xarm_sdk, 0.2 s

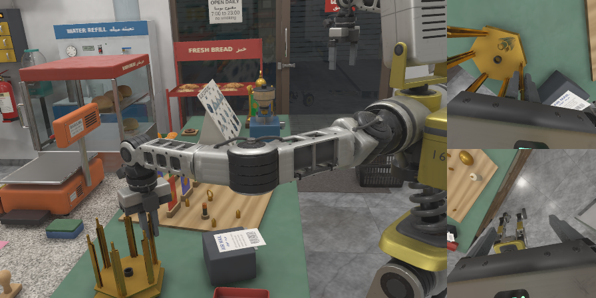R 390 -216 416, 0 0 -100, 0 -100 0, 110. L 367 590 122, -1 -2 -100, -15 -99 2, 12. Base. Camera -345 942 603, 72 -60 -34, -65 -76 -5
right.set_servo_cartesian([389.6, -215.7, 416.1, -180.0, 0.0, -0.1])
right.set_gripper_position(850)
left.set_servo_cartesian([366.8, 590.4, 122.5, 179.0, 0.4, -8.6])
left.set_gripper_position(91)
base.move(0.0, 0.0, 0.0)

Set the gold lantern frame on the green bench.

right.set_servo_cartesian([388.9, -217.1, 416.2, -179.9, 0.0, -0.1])
left.set_servo_cartesian([375.9, 573.2, 134.5, 180.2, 0.1, -8.6])
left.set_gripper_position(0)
